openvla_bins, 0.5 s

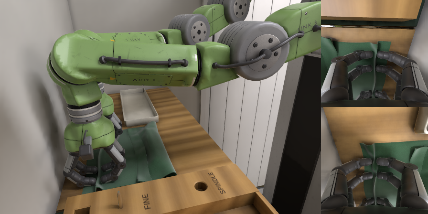R -163 102 577, 4 92 40, 97 -13 18, 9, tips 18 -13 130, 18 12 130, -18 12 130, -18 -12 130. L -133 155 451, 5 92 40, -97 13 -18, 8, tips 18 12 131, 18 -11 131, -18 -11 131, -18 11 131. Base. Camera 314, -5 -92 -40

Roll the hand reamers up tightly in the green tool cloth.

131 128 128 128 128 128 0 128 133 128 128 123 128 128 124 128 128 131 128 131 127 129 127 130 128 0 128 123 128 128 134 128 128 133 128 128 125 128 128 128 128
